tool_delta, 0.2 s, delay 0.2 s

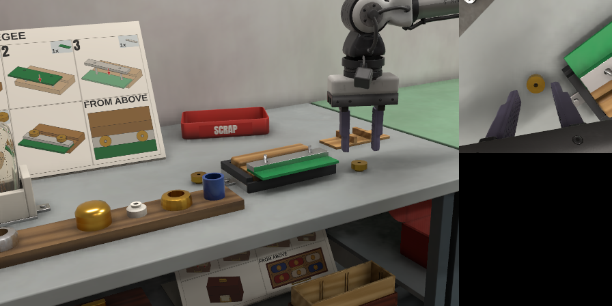R 218 278 873, 0 100 0, -100 0 0, 42. Base. Camera 1128, -2 31 95, 100 5 0

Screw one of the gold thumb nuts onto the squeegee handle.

R500500511500500493500 B500500500
